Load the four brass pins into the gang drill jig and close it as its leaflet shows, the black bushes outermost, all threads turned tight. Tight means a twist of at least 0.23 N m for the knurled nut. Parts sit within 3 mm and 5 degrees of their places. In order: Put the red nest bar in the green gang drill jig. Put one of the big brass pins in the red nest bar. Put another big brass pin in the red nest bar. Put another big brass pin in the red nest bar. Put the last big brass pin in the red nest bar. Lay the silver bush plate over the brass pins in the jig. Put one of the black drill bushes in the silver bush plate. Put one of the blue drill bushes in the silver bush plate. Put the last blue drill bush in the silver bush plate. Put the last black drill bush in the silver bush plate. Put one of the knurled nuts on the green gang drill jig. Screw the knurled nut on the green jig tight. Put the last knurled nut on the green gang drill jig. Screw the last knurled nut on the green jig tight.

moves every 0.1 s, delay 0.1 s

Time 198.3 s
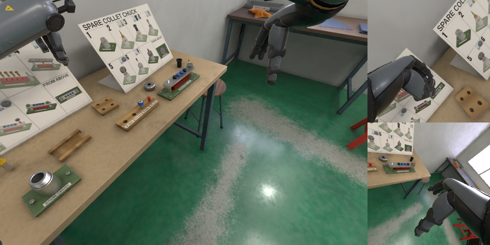C546 R544550340501600499506501600096t517487622i529606623m506607625r482607621e611544279 L399566383499600499563500422023t517474623i525433624m506435624r486457556e380546280

L551513521500496500500
L551513520500496500500e530506533
L552512519500495500500
L552511519500495500500
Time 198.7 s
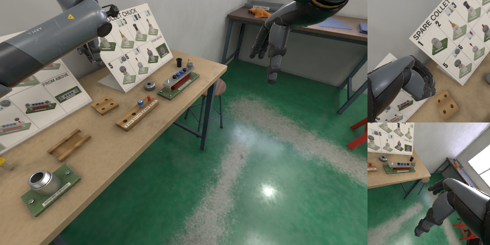C546 R545548340501600499506501600096t517487622i529606623m506607625r482607621e611544279 L424571393499600499569500428023t517474623i525433624m506435624r486457556e396550300

L552511518500495500500
L552512518500495500500
L552511518500496500500
L553511518500496500500e550498521
